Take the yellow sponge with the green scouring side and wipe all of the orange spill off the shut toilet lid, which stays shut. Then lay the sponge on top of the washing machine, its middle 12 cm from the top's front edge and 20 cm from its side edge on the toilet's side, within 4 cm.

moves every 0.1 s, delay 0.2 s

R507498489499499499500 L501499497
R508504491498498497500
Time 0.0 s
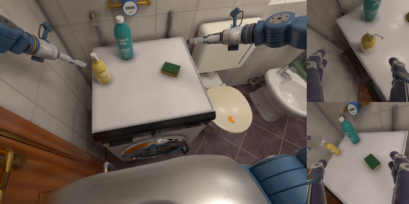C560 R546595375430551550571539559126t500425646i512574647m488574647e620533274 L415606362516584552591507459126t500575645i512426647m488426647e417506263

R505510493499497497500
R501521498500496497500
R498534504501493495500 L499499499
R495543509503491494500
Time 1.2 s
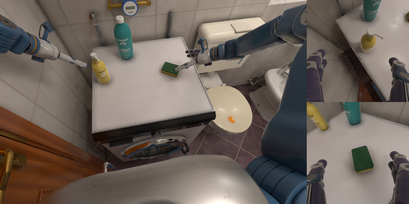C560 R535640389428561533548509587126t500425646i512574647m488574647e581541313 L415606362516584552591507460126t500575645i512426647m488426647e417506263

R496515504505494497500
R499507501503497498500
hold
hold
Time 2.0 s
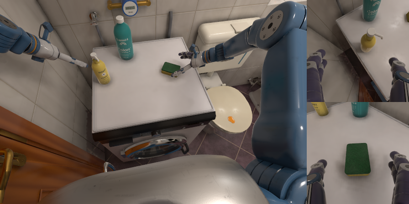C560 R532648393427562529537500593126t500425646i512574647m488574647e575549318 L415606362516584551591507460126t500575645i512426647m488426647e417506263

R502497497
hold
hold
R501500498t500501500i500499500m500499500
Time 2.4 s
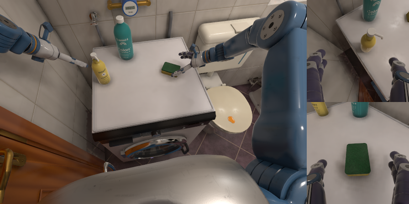C560 R533647393427562529537500593126t500425646i512574647m488574647e575548318 L415606362516584551591507460126t500575645i512426647m488426647e417506263

R498504498t500512500i500488500m500488500
R495509499
R491515501501500501500t500510499i500490499m500490499
R489518501t500507499i500490499m500490499
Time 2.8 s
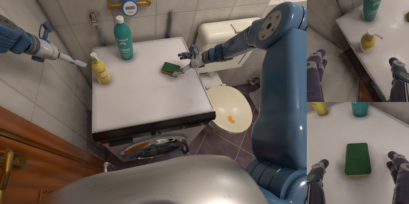C560 R531650393427562529537500593112t500435646i512564647m488564647e573550319 L415606362516584551591507460126t500575645i512426647m488426647e416506263

R490516500t500506500i500489500m500489500
R493512500t500506500i500488500m500488500
R496505499t500506500i500488500m500488500
Rt500507500i500488500m500488500
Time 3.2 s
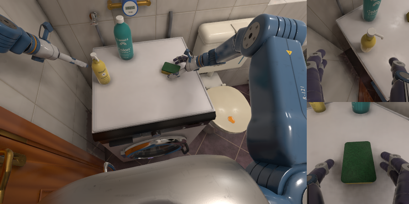C560 R527657394426561529536500593091t500443646i512551647m488551647e568557321 L415606362516584551591507460126t500575645i512426647m488426647e417506263

Rt500508500i500488500m500488500
Rt500509500i500488500m500488500
Rt500509500i500488500m500488500
Rt500509500i500495500m500495500
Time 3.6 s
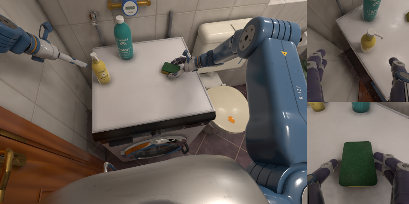C560 R526657395427561529537500593068t500452646i512537647m488537647e568558322 L415606362516584551591507460126t500575645i512426647m488426647e417506263

Rt500509500i500495500m500495500
Rt500512500i500496500m500495500
Rt500512500
R501498497t500501500i500499500m500498500
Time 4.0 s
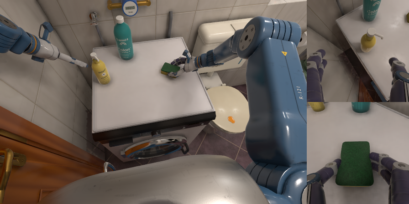C560 R526657395427561529537500593053t500461646i512530647m488532647e568558322 L415606362516584551591507460126t500575645i512426647m488426647e417506263

R502490498t500504499i500495499m500494499
R504481499t500505499i500493499m500492499
R510472499
R517467500m500494499
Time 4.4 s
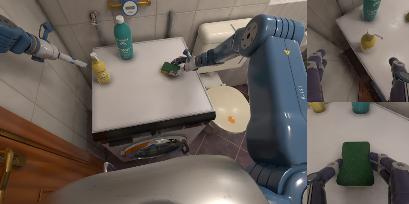C560 R527654395427561529537500593049t500463646i512528647m488530647e569554321 L415606362516584551591507460126t500575645i512426647m488426647e417506263

R521472501t500506499i500496499
R520483502m500495499
R513492501
hold
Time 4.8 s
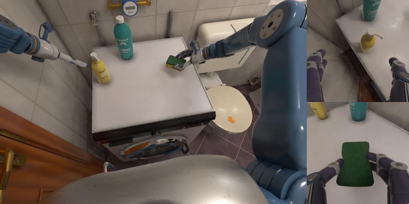C560 R534643396426561529537500593046t500464646i512526646m488528647e575548318 L415606362516584551591507460126t500575645i512426647m488426647e416506263

hold
hold
hold
hold
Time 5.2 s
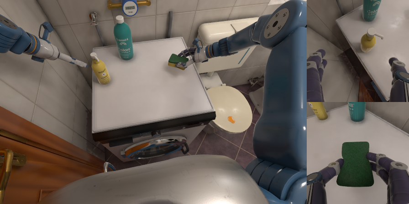C560 R535642396427561529537500593045t500465645i512525646m488528647e576548318 L415606362516584551591507460126t500575645i512426647m488426647e417506263

R509499497500503500500
R518500496500506500500
R532501495500511500500
R545502493500515500500
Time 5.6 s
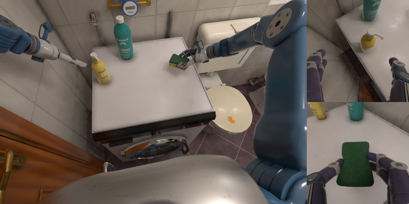C560 R538643396428561532540500591045t500465645i512525646m488528647e579547316 L415606362516584551591507460126t500575645i512426647m488426647e417506263

R553503492500517499500
R554503493500517499500
R554504493500518499500
R553505492500519499500
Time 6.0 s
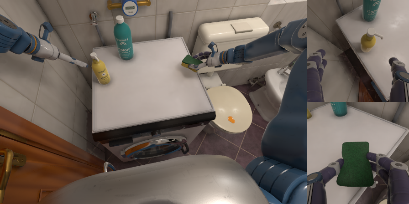C560 R559645394437561548561500579045t500465645i512525646m488528647e594546309 L415606362516584551591507460126t500575645i512426647m488426647e416506263

R554506491500519499500
R556507491500519499500
R555509490499518500500
R553510491499518499500
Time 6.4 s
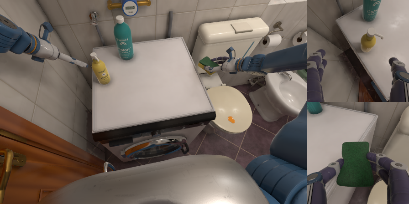C560 R582648392453561564581500559045t500465645i512525646m488528647e610550298 L415606362516584551591507459126t500575645i512426647m488426647e417506263

R553511491500519499500
R551512490500518499500
R551514489500518499500
R550514490500518499500
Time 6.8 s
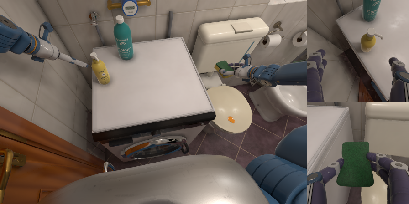C560 R605655390472561574593500536045t500465645i512525646m488528647e618556290 L415606362516584551591507460126t500575645i512426647m488426647e417506263

R550516490500519499500
R548517491500518499500
R548519491500518499500
R545520491500518499500
